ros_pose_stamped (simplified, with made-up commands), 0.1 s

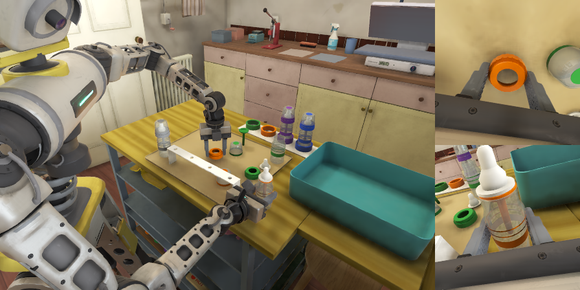R 509 103 55, 71 67 -19, 69 -73 0, 50. L 374 360 35, 0 1 -100, 100 8 0, 54. Base. Camera 337 -503 603, 4 85 -53, 100 -6 -2
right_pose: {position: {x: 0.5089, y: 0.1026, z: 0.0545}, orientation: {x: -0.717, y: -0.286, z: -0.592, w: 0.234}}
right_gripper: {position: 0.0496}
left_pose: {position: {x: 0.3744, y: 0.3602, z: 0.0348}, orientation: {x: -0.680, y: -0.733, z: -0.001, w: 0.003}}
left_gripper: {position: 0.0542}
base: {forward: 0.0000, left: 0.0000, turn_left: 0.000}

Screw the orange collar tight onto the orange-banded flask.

right_pose: {position: {x: 0.5091, y: 0.1025, z: 0.0536}, orientation: {x: -0.718, y: -0.285, z: -0.590, w: 0.233}}
right_gripper: {position: 0.0403}
left_pose: {position: {x: 0.3855, y: 0.3387, z: 0.0605}, orientation: {x: -0.680, y: -0.734, z: -0.001, w: 0.003}}
left_gripper: {position: 0.0451}
base: {forward: 0.0000, left: -0.0001, turn_left: 0.000}
